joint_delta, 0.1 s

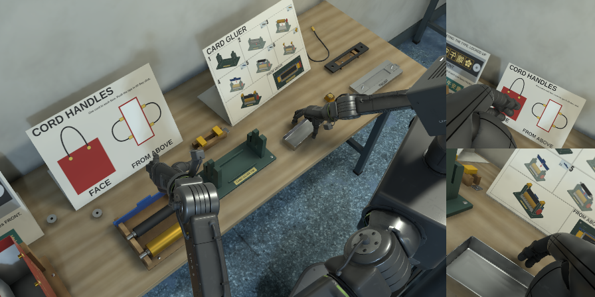R joints -10 57 -24 103 16 -32 63, 428 -340 32, 11 19 -98, 98 -21 7, 74, tips 13 -4 105, 20 83 106, 5 82 105, -8 34 55, -18 33 50. L joints 51 68 -33 121 71 -60 94, 528 212 449, 24 -79 -57, -91 -39 16, 81, tips 13 10 103, 18 -89 104, 3 -89 105, -11 -90 102, -24 -88 86. Torso joints 841. Base. Camera 139 626 1303, 31 -48 -82, -84 -55 0

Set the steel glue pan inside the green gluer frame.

R502487497484491510496501t500500500i500500500m500500500r500500501l500500500 L500500500500500500500500 B500500500
